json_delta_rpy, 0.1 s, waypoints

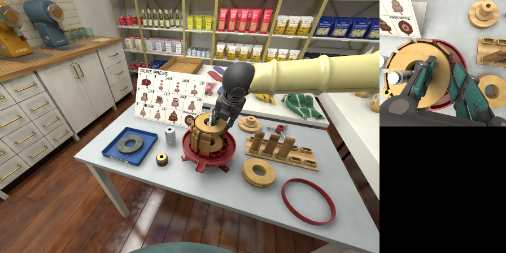R 629 -24 978, 42 6 -91, -27 -94 -19, 36. Head 11 40. Camera 134 15 1353, 75 14 -64, 19 -98 0

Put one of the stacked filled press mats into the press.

{"arm": {"position": {"x": -1.6, "y": -0.1, "z": -49.3}, "rotation": {"roll": -0.8, "pitch": 0.3, "yaw": 0.1}, "grip": 0.24}, "head": {"pan": 0.2, "tilt": -0.1}}
